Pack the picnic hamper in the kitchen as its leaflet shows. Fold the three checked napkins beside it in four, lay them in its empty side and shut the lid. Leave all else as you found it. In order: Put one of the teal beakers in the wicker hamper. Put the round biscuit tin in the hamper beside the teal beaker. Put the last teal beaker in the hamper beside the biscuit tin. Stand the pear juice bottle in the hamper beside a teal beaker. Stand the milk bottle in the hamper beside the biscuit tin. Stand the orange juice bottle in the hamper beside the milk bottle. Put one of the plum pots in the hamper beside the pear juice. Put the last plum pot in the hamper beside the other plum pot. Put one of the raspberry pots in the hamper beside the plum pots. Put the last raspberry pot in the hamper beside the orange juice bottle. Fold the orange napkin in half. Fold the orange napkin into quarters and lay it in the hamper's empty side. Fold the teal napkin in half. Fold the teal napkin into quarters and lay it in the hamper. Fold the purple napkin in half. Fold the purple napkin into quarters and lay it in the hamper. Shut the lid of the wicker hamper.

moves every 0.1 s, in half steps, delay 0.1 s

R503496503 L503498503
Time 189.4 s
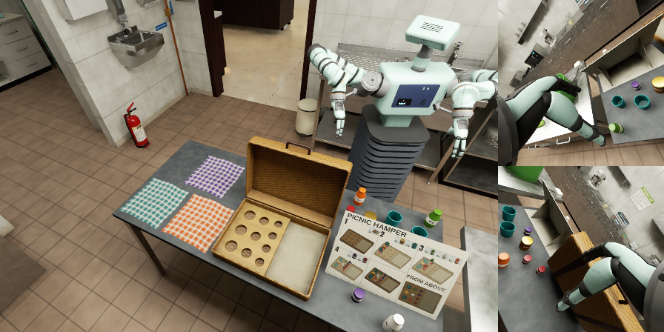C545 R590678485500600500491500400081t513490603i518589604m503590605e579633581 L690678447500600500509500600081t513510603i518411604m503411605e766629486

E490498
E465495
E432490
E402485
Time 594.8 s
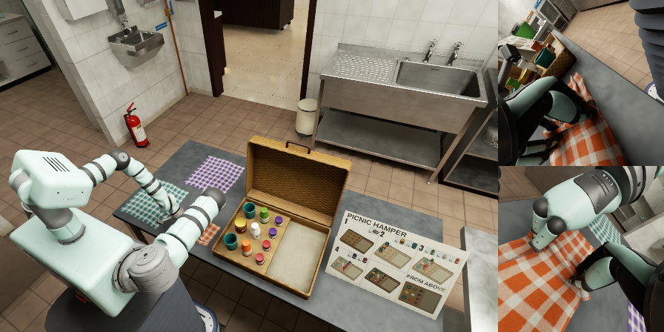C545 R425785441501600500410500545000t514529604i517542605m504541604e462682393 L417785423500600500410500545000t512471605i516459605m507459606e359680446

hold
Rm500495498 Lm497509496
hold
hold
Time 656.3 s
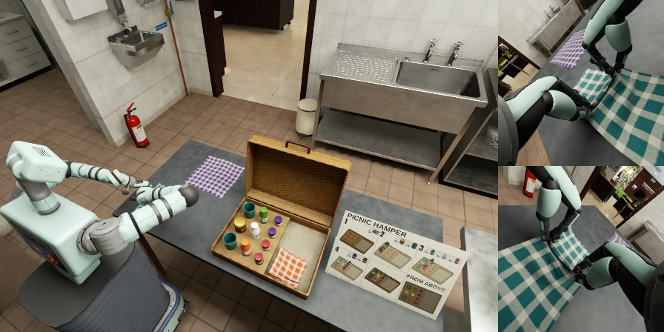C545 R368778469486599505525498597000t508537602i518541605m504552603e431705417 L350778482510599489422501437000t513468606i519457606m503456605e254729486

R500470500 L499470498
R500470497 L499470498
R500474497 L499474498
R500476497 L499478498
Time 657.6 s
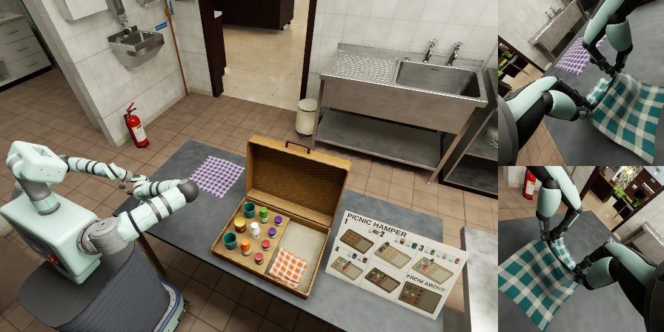C545 R368767469486599505525499597000t508537602i518541605m504552603e432697417 L350767482510599489422501437000t513468606i519457606m503456605e254723489

R502458496 L499458496500498500500
R502454496 L498454497500498500500
R502454499 L499454498500498500500
R502456499 L499456498500498500500
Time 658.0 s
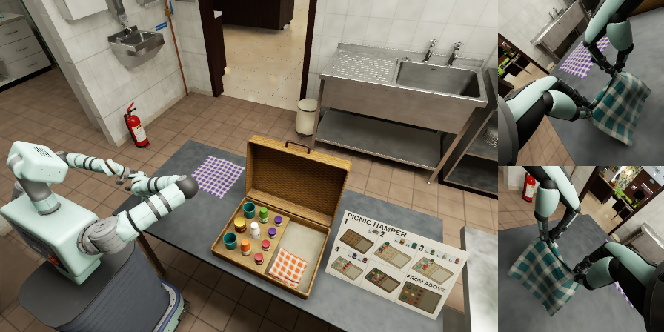C545 R368759469486599506525498597000t508537602i518541605m504552603e433690416 L350759482511599489423501436000t513468606i519457606m503456605e255718490

R502456499 L498454497500498500500
R502454496 L498454494500498500500
R502454496 L498454494500496500500
R502454496500498500500 L498454494500496500500
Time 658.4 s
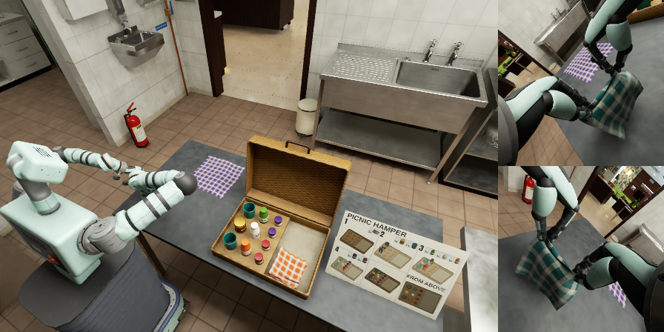C545 R368749469486599506525498597000t508537602i518541605m504552603e433683414 L350750481511599489424501435000t513468606i519457606m503456605e255711492

R502454493500496500500 L499454493501496502500
R501456492500496500500 L498456491501496502500
R504456492500496500500 L497456490500496500500
R502454493500496500500 L497454490500496500500
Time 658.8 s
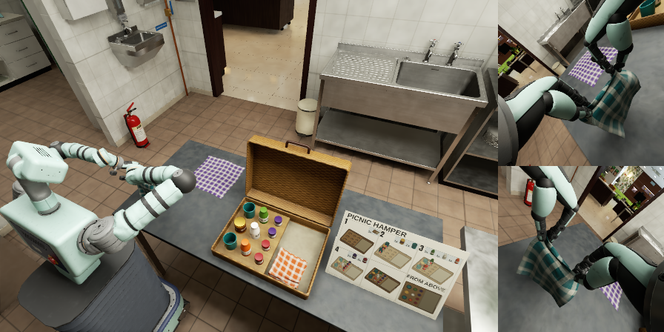C545 R369740469485599505523498597000t508537602i518541605m504552603e434677411 L350740480511599490427502432000t513468606i519457606m503456605e257704493

R501454492500496500500 L497454490500496500500
R503456490500494500500 L498456491500496500500
R504456492 L498456491500496500500
R502460493499496498500 L498460491500496500500
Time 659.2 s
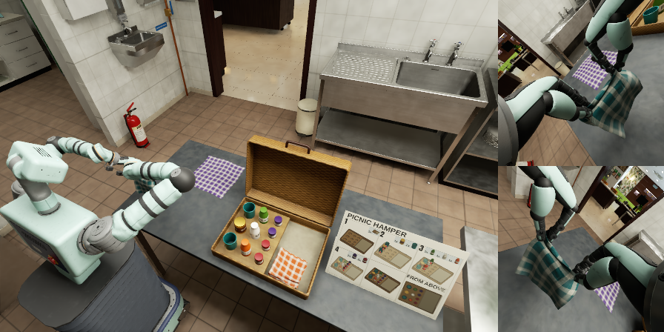C545 R369731467485599505520498598000t508537602i518541605m504552603e435671406 L349731478512599491429502430000t513468606i519457606m503456605e259697494

R501468494499496498500 L497468492
R501476494e501484489 L498476494498498501500
R502482496500498500500e500486490 L498484497
Re499494496 L499490498
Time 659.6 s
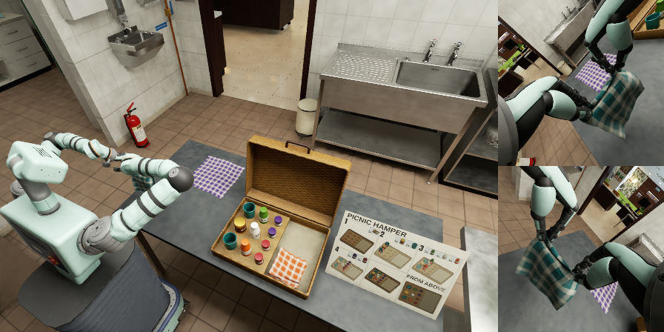C545 R369724466485599504518498598000t508537602i518541605m504552603e435666403 L349724477512599490431502428000t513468606i519457606m503456605e260691494

L499496498
hold
hold
hold
hold
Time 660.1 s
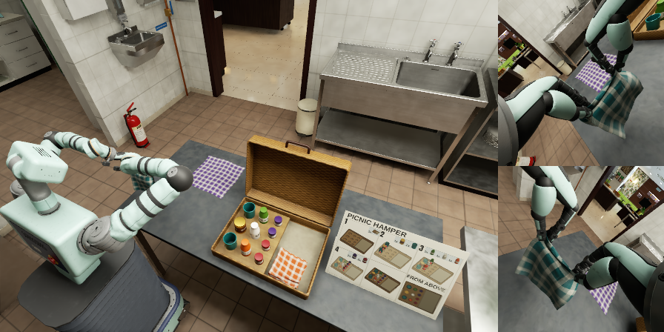C545 R369723466485599504517498599000t508537602i518541605m504552603e435665403 L349723476512599490431501428000t513468606i519457606m503456605e260690494

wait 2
B500497500
B500492500
B500486500
B500480500
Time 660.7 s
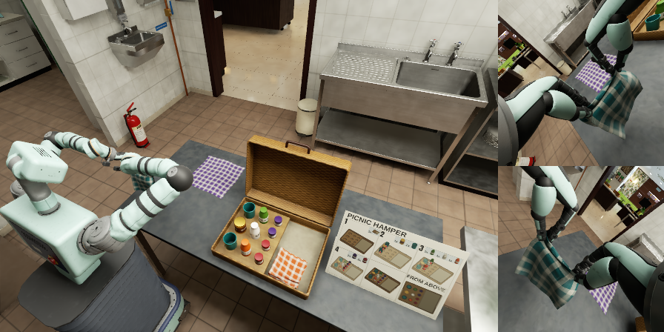C545 R370723466485599504517499599000t508537602i518541605m504552603e436665402 L350723476512599490431501428000t513468606i519457606m503456605e261690493

B500474500
B500468499
B500463499
B500459500
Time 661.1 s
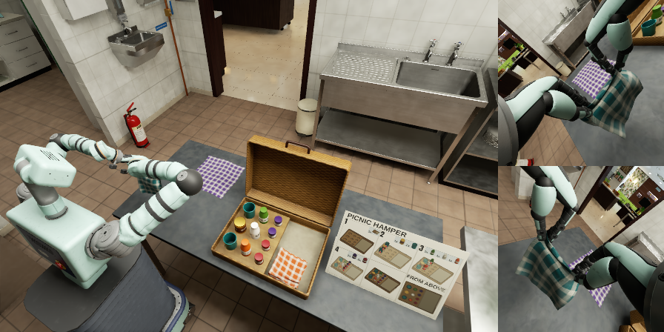C545 R381723461485599504517498599000t508537602i518541605m504552603e446665397 L361723471512599490431501428000t513468606i519457606m503456605e272690488

B500455500
B500450499
B500446499
B499442499
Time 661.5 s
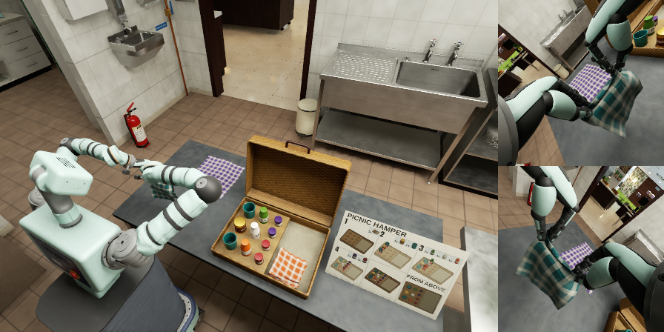C545 R398723452485599504517498598000t508537602i518541605m504552603e464665388 L378723462512599490431501428000t513468606i519457606m503456605e290690479

B499438499
B500436500
B500434500
B500432499
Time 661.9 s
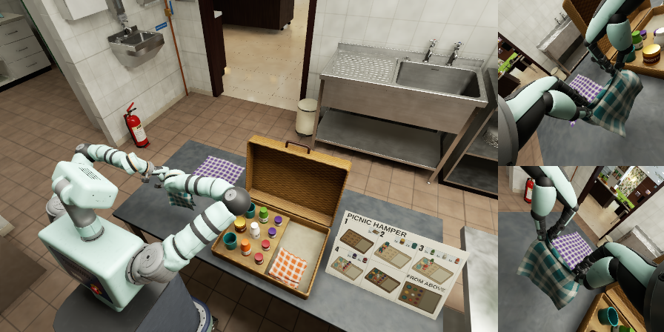C545 R423723439485599504517498598000t508537602i518541605m504552603e488665375 L403723449512599490430501428000t513468606i519457606m503456605e314690467

B500430499
B500428499
B500428499
B500428499
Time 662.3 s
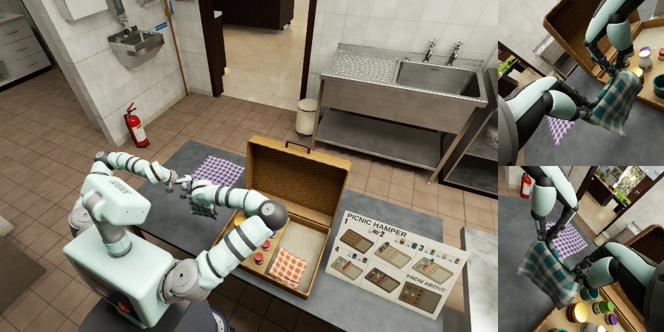C545 R447723427485599504518498598000t508537602i518541605m504552603e516665361 L427723437512599490430501428000t513468606i519457606m503456605e342690453

B499428499
B499429499
B500430499
B500432500
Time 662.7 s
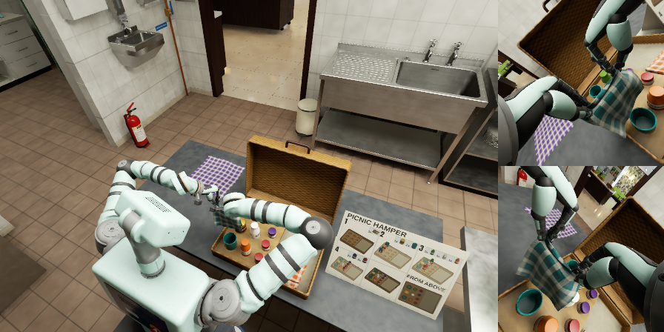C545 R480723410485599504518498598000t508537602i518541605m504552603e545665345 L460723420512599490430501429000t513468606i519457606m503456605e371690438

B500434500
B500437499
B500440499
B500442499
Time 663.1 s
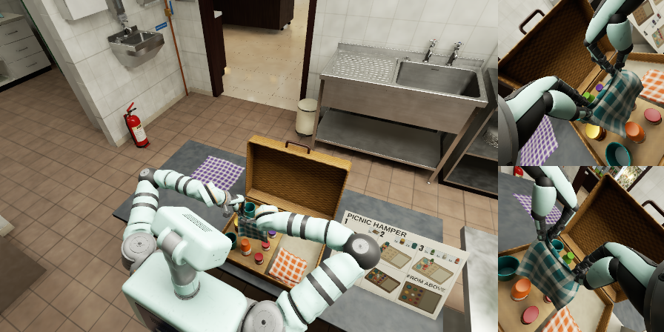C545 R507723396485599504518498598000t508537602i518541605m504552603e571665332 L487723406512599490430501429000t513468606i519457606m503456605e397690425

B500446499
B500451500
B500455500
B500459500
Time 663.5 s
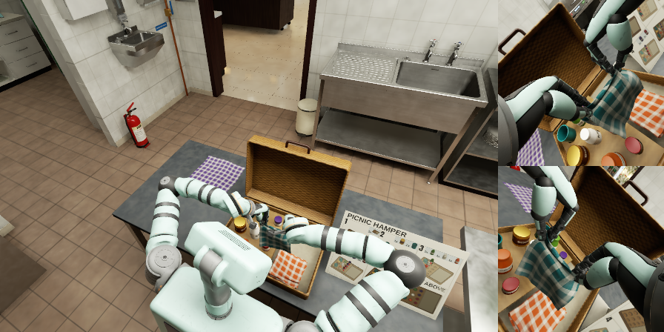C545 R526723386485599505518498598000t508537602i518541605m504552603e593665320 L507723396512599490430501429000t513468606i519457606m503456605e419690414

B500465500
B499470499
B499475499
B500481500
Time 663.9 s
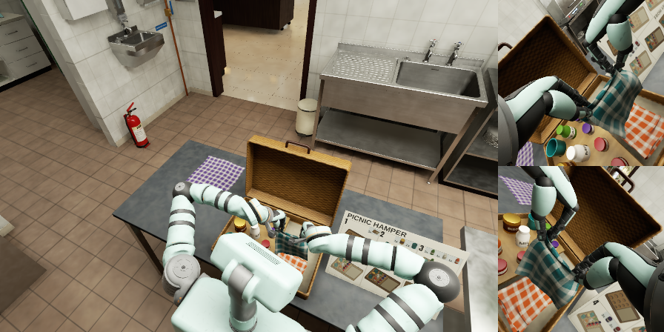C545 R543723377485599504518498598000t508537602i518541605m504552603e607665313 L523723387512599490430501429000t513468606i519457606m503456605e434690406

B500486500
B500492500
hold
hold
